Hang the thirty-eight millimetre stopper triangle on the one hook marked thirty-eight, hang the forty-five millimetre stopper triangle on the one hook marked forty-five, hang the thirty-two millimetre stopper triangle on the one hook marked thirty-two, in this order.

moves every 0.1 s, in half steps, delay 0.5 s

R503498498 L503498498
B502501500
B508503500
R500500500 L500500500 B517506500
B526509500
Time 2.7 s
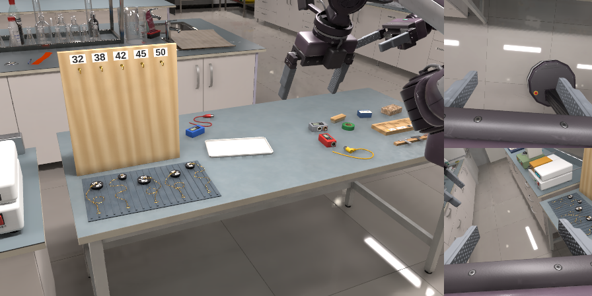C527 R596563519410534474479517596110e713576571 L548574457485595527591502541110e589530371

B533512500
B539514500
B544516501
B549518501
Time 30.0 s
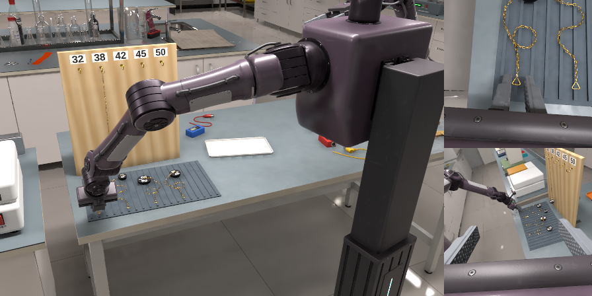C527 R574562585410534474478517596110e673603594 L408696526480583552593500536017e468583460

L502500499
L502500499499500498500
L503502501
L501504502
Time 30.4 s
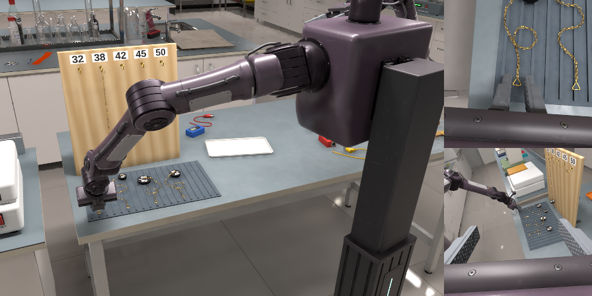C527 R574562585410534474478517596110e673603594 L408696526480583552593500536017e468583460

L503508501
L503510501
L502510499
L502508499
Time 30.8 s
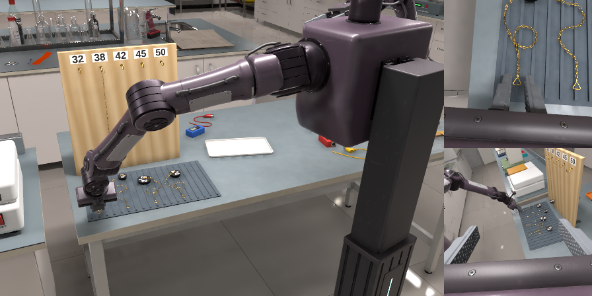C527 R575562585410534474478517596110e673603594 L408696526480583552593500536017e468583461

L502506499
L502504499
hold
hold
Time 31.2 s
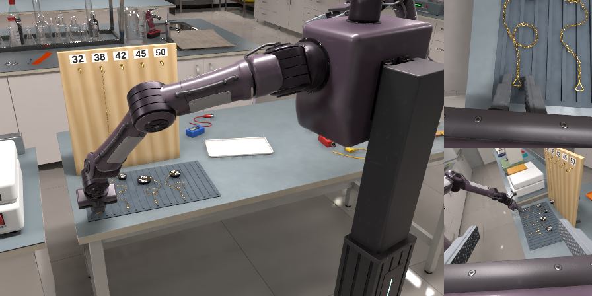C527 R574562585410534474478517596110e673603594 L408698527481584551593500536017e468585462

hold
L503500498498500501495
hold
hold
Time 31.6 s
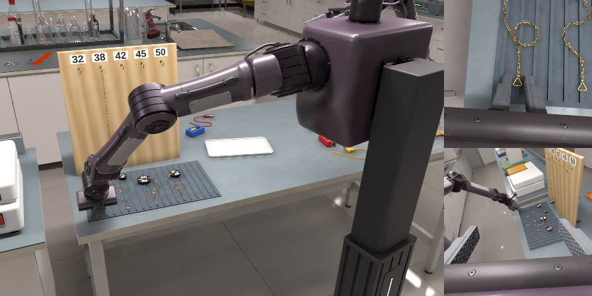C527 R575562585410534474478517596110e673603594 L408700527480583552593500536017e468586463

hold
hold
L499500498500500500497
hold
L502500499500500500497
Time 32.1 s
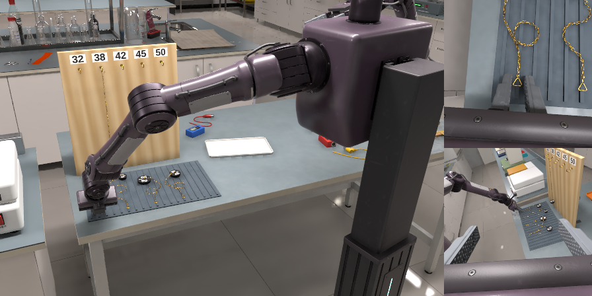C527 R575563586410534474478517596110e673603594 L408700527480584551593500536017e468586463

hold
hold
hold
hold
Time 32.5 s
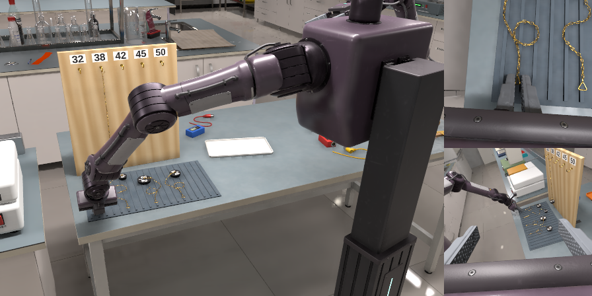C527 R575562585410534474478517596110e673603594 L408700527480584551593500536008e468586463

L502502499500500500511
hold
hold
hold
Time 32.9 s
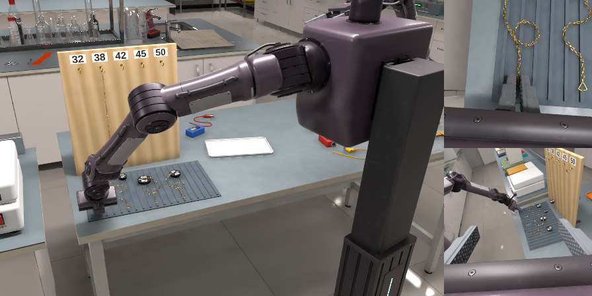C527 R575562585410534474478517596110e673603594 L408700527480584551593500536006e468586463

hold
hold
hold
hold
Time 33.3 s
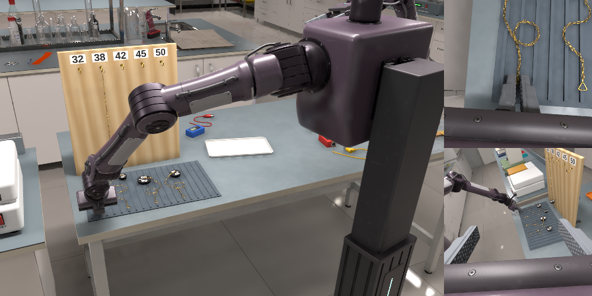C527 R575562585410534474478517596110e673603594 L408700527480583551593500536006e468586463

hold
hold
hold
hold
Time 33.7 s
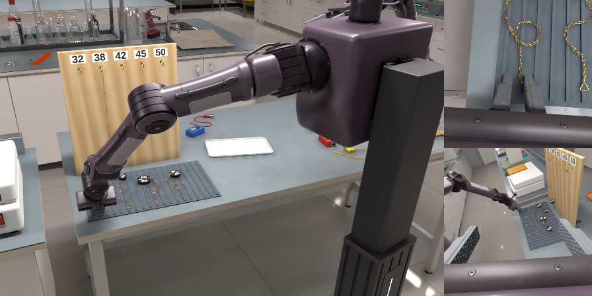C527 R575562585410534474478517596110e673603594 L407700526480583551593500536016e468586463

hold
hold
hold
L505500501
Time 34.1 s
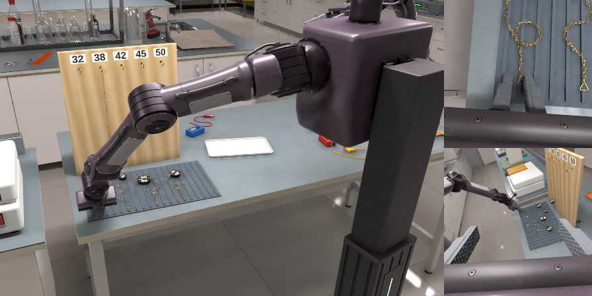C527 R575562585410534474478517596110e673603594 L407700526480583551593500536016e468586463

L505498501
hold
hold
hold
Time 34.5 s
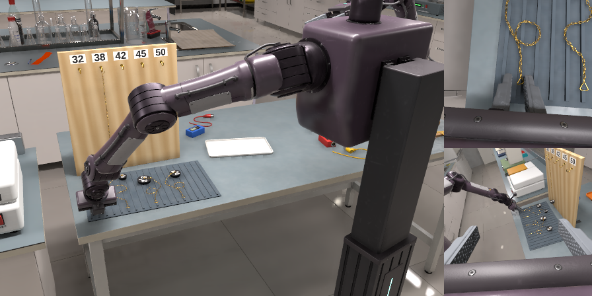C527 R575562585410534474478517596110e673603594 L407700526480583551593500536016e468586463

hold
L504498500
hold
L503496501
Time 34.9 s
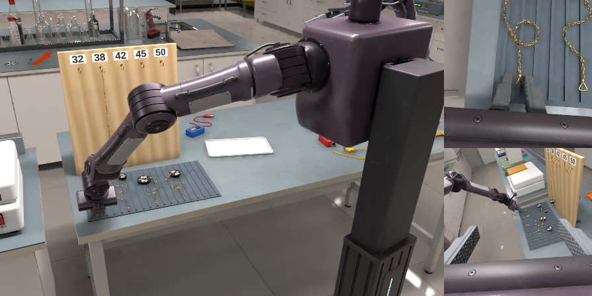C527 R574562585410534474478517596110e673603594 L408700526480584551593500536017e468586463

hold
hold
hold
hold
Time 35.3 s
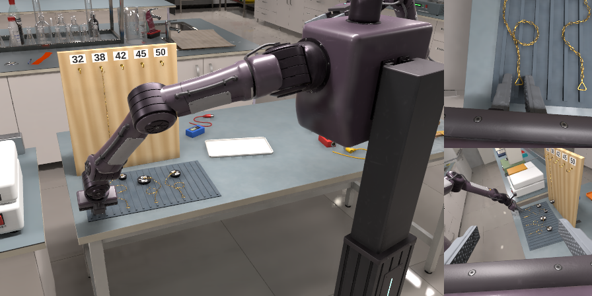C527 R575562585410534474478517596110e673603594 L408700527480584551593500536017e468586463

L502498499
hold
L501498497
L499498498
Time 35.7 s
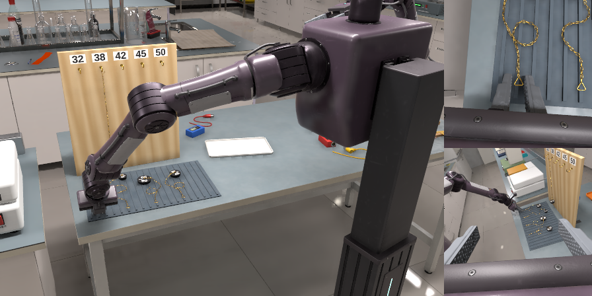C527 R574562585410534474478517596110e673603594 L408700527480584551593500536017e468586463

L499498498
hold
hold
hold
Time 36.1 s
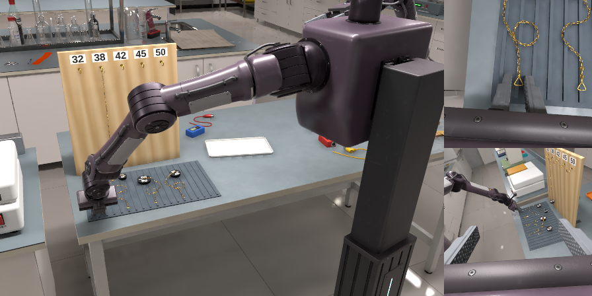C527 R575562585410534474478517596110e673603594 L408700527480584551593500536017e468586463

hold
hold
L504498500
hold
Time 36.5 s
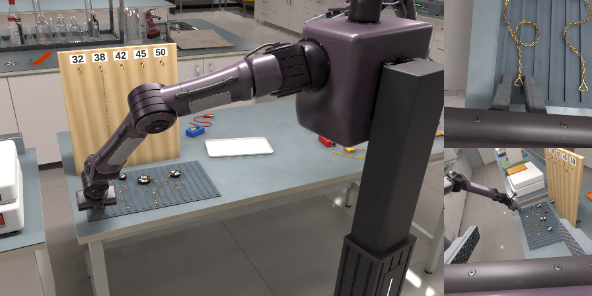C527 R574562585410534474478517596110e673603594 L408700526480584551593500536017e468586463

hold
hold
L502496499500500500495
hold
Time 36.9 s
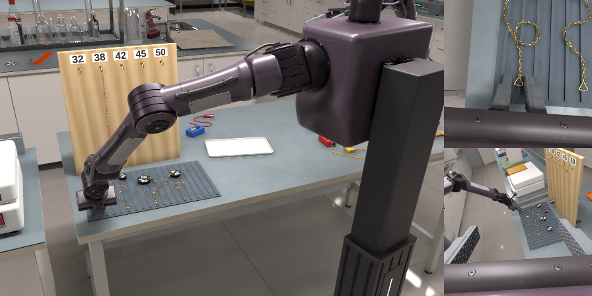C527 R574562585410534474478517596110e673603594 L408700526480584551593500536017e468586463

hold
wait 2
L503498501500500500496
hold
L502498499500500500496
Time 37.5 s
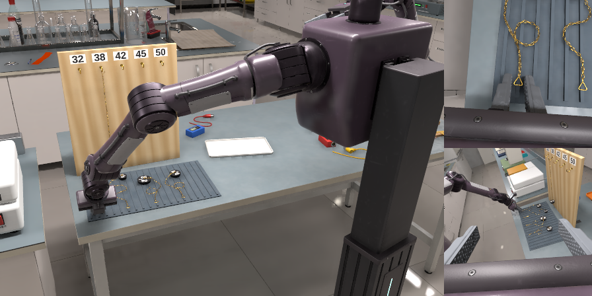C527 R574562585410534474478517596110e673603594 L408700526480584551593500536017e468586463

hold
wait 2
L504488500
L503478501
L500460507
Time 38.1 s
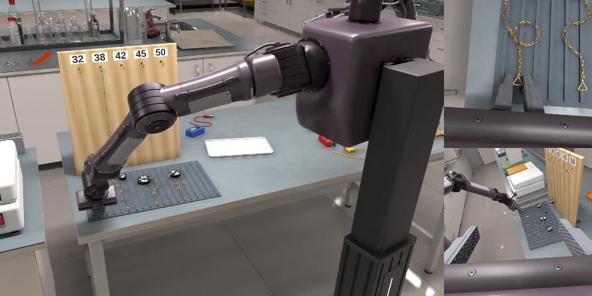C527 R574562585410534474478517596110e673603594 L408700527480584551593500536013e468586463

L498442513
L495420524500498500500
L492406535
L491396547497498499500e494458501
L488390558e494462513
